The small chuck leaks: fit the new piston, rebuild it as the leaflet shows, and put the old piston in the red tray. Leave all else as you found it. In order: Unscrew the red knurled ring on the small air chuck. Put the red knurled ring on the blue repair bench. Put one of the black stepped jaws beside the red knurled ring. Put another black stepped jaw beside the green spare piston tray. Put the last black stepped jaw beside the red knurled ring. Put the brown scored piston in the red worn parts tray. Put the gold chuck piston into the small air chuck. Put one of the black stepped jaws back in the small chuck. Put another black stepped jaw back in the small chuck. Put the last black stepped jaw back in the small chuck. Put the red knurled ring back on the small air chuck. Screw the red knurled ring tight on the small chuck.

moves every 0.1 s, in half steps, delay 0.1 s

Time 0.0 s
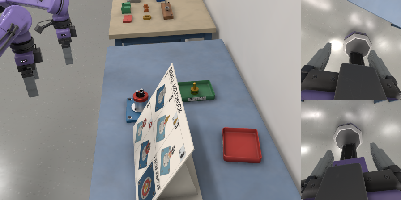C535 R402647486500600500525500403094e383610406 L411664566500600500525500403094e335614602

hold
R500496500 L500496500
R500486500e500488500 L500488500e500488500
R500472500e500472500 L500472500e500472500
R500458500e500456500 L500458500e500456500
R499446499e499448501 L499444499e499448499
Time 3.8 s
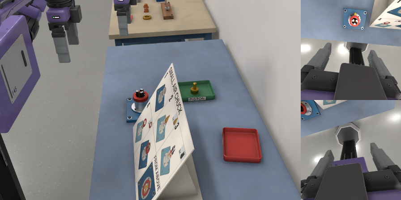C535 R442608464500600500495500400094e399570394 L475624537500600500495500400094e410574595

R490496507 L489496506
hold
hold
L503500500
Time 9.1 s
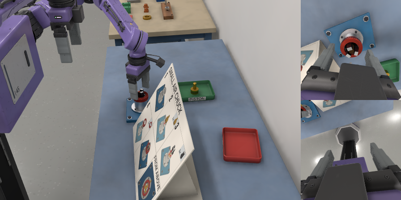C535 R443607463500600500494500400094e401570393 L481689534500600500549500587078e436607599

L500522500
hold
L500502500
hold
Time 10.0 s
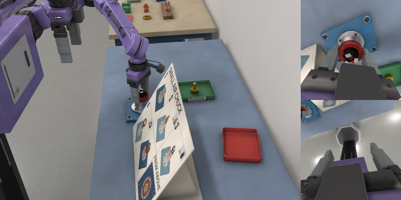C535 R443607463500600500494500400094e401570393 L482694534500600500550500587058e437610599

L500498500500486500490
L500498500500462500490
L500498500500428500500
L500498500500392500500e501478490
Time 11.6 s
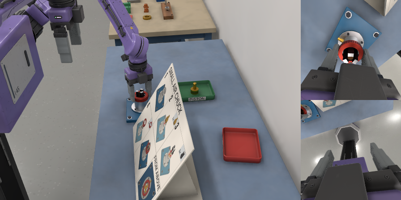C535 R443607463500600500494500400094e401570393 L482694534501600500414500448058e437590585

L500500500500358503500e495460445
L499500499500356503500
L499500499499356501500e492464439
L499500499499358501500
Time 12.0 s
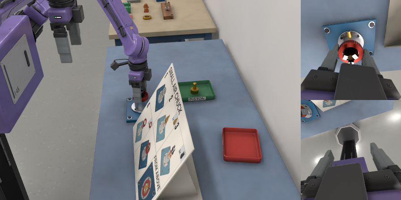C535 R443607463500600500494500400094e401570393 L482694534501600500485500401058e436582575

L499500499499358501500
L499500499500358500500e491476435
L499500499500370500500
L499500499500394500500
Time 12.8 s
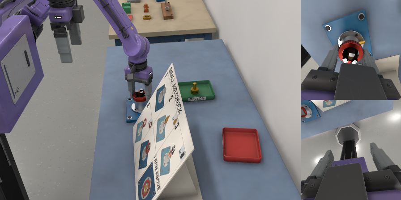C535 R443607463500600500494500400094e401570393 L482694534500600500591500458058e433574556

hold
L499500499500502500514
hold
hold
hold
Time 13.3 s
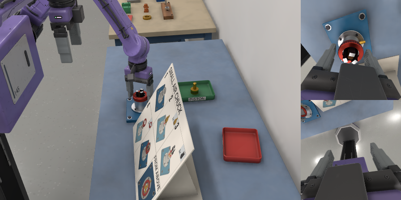C535 R443607463500600500494500400094e401570393 L481694534500600500591500459072e433574556

L501500501500514500500
L501500501500538500500
L500500500500572500500
L500500500500606500500
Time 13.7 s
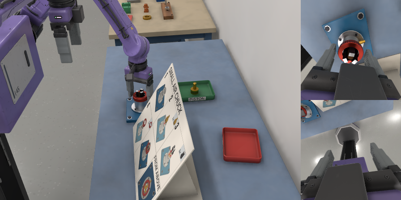C535 R443607463500600500494500400094e401570393 L482694534500600501587500451072e433574557

L500500500500628500500e510522569
L500500500500640500500
L501498501500642500500
L500500500500642500500
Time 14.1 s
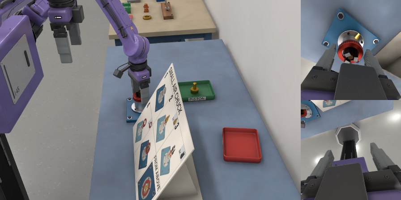C535 R443607463500600500494500400094e401570393 L482694534500600500534500406072e435578567

L500500500500640500500e508540569
L500500500500642500500
L500500500500642500500
L501500501500642500500e505546555
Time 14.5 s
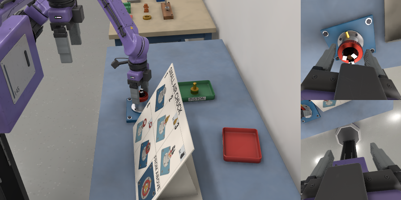C535 R443607463500600500494500400094e401570393 L481694534500600500451500413072e436584579

L500500500500640500500
L500500500500640500500
L500500500500642500500e500546540
L500500500500642500500
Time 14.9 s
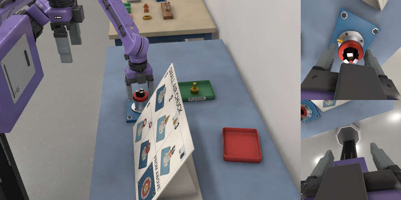C535 R443607463500600500494500400094e401570393 L482694534500600500402500481072e437592588

L500500500500642500500
L500500500500642500500e500540528
L500500500500642500500
L500500500500642500500
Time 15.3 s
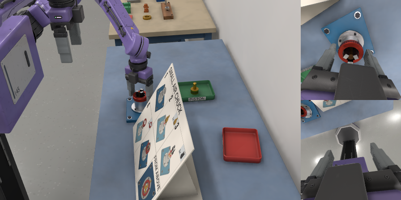C535 R443607463500600500494500400094e401570393 L482694534500600500423500563072e437599593

L500500500500642500500e499538521
L499500501500642500500
L499500501499630501500
L500500500499608501500
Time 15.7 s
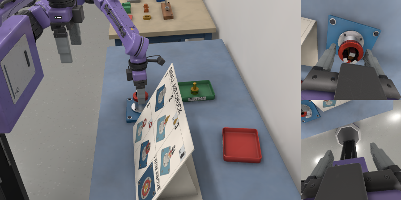C535 R443607463500600500494500400094e401570393 L482694534500600501498499600072e437606597

L500500500500574500500
L500500500499538499500
L500500500499514499500
hold
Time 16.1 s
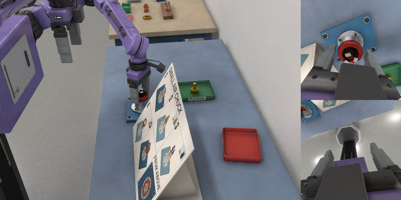C535 R443607463500600500494500400094e401570393 L482694534500600501549500587072e437609598

hold
hold
L499500499500498500460
L499500499500500500460
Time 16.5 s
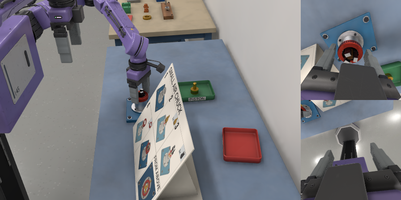C535 R443607463500600500494500400094e401570393 L482694534500600500550500587072e437609599

L500500500500500500460
L500500500500500500490
L500500500500486500490e501502499
L500498500500462500490
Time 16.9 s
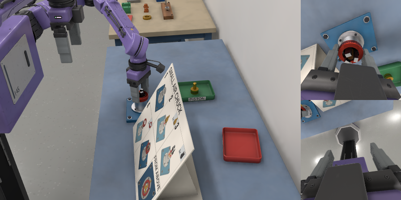C535 R443607463500600500494500400094e401570393 L481694534500600500549500587058e437609599

L500498500500428500500
L500498500501394501500e501478490
L500498500501372501500
L500498500501360501500
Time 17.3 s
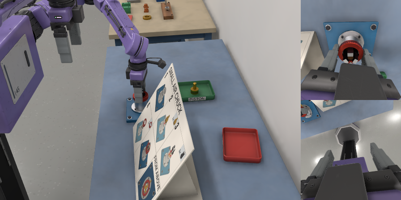C535 R443607463500600500494500400094e401570393 L482694534500600500505500600058e437607598

L500498500501358501500e501466482
L500498500501358501500
L500498500501358501500
L500498500501358501500e500460472
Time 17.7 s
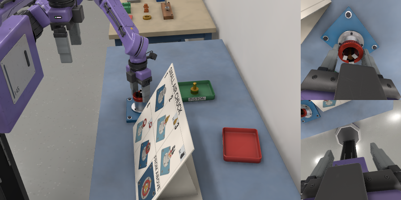C535 R443607463500600500494500400094e401570393 L482694534500600500428500569058e437601595

L500500500501358501500
L500500500501358501500
L500500500499358501500e498456462
L500500500499356501500
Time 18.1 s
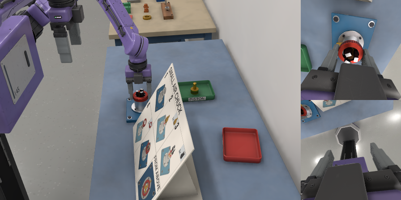C535 R443607463500600500494500400094e401571393 L482694534501600500401501489058e437594589

L500500500499358501500e497458458
L500500500500358503500
L500500500500358503500e495460448
L499500499500358503500
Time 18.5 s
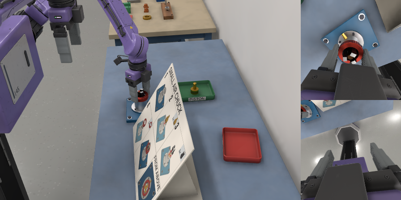C535 R443607463500600500494500400094e401570393 L482694534501600500444500417058e436586581

L499500499499358501500e494464441
L499500499499358501500
L499500499499358501500
L499500499500358500500e491474435
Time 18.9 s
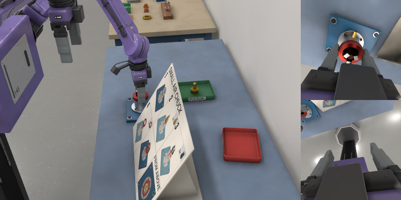C535 R443607463500600500494500400094e401570393 L482694534500600500527500404058e435579570

L499500499500370500500
L499500499500392500500
L499500499500426500500
L499500499500462500500
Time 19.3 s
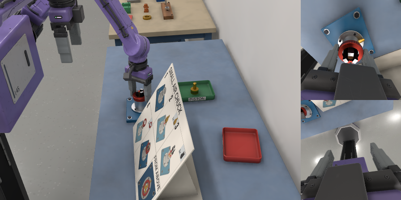C535 R443607463500600500494500400094e401570393 L482694534500600500586500449058e433575559

hold
L499500499500498500500
hold
hold
L499500499500502500514
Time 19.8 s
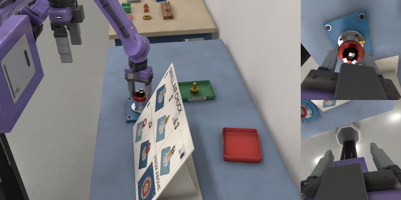C535 R443607463500600500494500400094e401570393 L482694534500600500591500459058e433574557

hold
hold
hold
L501500501500514500500
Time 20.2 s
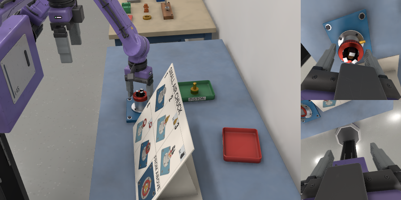C535 R443607463500600500494500400094e401570393 L481694534500600500591500458072e433574557

L501500501500538500500
L500500500500572500500
L500500500500606500500e508516555
L500500500500628500500
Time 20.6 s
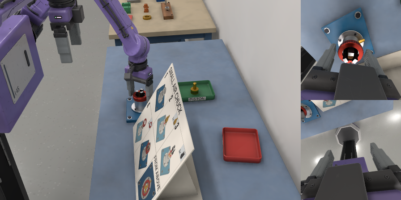C535 R443607463500600500494500400094e401570393 L482694534500600500581500441072e433575559

L500500500499640499500
L500500500499642499500e509534573
L500500500500642500500
L500498500500640500500
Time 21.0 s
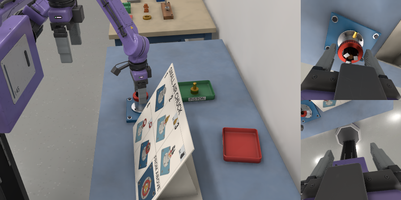C535 R443607463500600500494500400094e401570393 L481694534501600500502500400072e436581574

L501500501500640500500e506544562
L500500500500642500500
L500500500500642500500e505548555
L500500500500642500500
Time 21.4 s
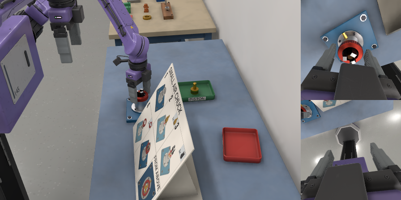C535 R443607463500600500494500400094e401570393 L482694534500600500433500426072e436587582

L500500500500642500500
L500500500499642499500e500544540
L500500500499642499500
L500500500499642499500e500546534
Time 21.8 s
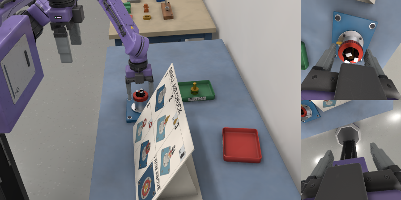C535 R443607463500600500494500400094e401570393 L482694534500600500400500504072e437594590

L500500500500642500500
L500500500500642500500e500540525
L500500500500642500500
L500500500499642499500
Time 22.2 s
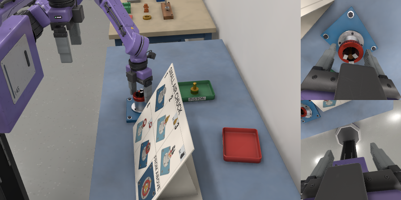C535 R443607463500600500494500400094e401570393 L482694534499600500447500585072e437603596

L500500500499642499500e497536520
L499500501499628499500
L499500501500606500500
L500500500500574500500
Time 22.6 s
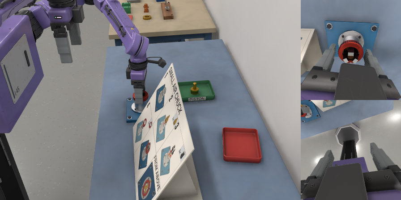C535 R443607463500600500494500400094e401570393 L482694534500600500527500596072e437609599

L501500499500540500500
hold
hold
hold
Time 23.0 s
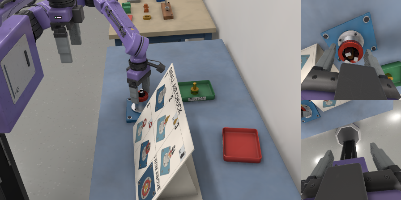C535 R443607463500600500494500400094e401570393 L482694534499600500550500587072e437610599

L499500501500498500460
L499500501500500500460
L500500500500500500460
L500500500500500500490
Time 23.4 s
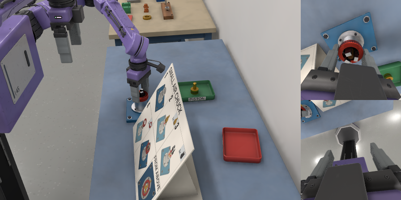C535 R443607463500600500494500400094e401570393 L482694534499600500549500587059e437610599

L500500500500496500490
L500500500500474500490
L500500500500446500500e499492499
L500500500500410500500
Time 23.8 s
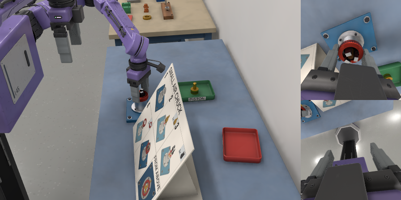C535 R443607463500600500494500400094e401570393 L482694534499600500546500589058e437609599

L500500500500382500500e500478492
L500500500500364500500
L500500500500358500500e501470484
L500500500501358501500
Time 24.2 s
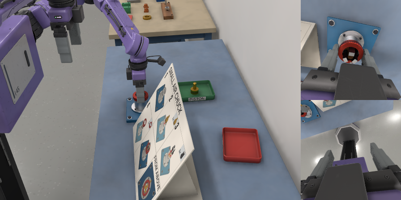C535 R443607463500600500494500400094e401570393 L482694534500600500484500599058e437606597

L500500500501358501500
L500500500501358501500e500460475
L500500500501358501500
L499500499501358501500e500462472
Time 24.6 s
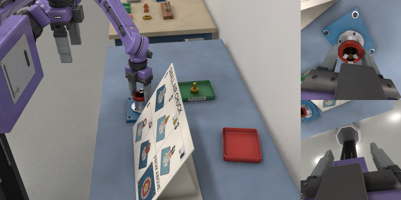C535 R443607463500600500494500400094e401570393 L482694534500600499414500552058e437599593

L499500499501358501500
L499500499500358503500
L499500499500358503500e498456456
L500500497500358503500
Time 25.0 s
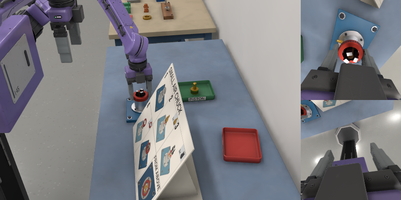C535 R443607463500600500494500400094e401570393 L482693534501600500405501468058e437591587

L501500499500358503500e497460449
L501500499499356501500
L501500499499356501500e492462442
L501500499500358500500
